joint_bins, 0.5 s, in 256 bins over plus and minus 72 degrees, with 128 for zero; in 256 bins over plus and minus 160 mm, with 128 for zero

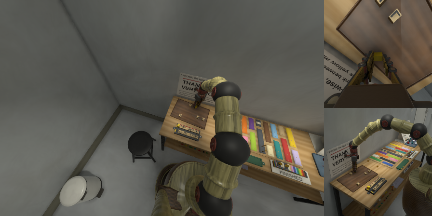R joints -3 45 28 62 0 44 143, 739 38 49, 0 0 -100, -64 76 -1, 26. Torso joints 261. Base. Camera 49 211 960, 52 14 -84, 26 -96 0

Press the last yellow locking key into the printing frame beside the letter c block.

128 125 128 129 128 130 128 31 128 128 128 128
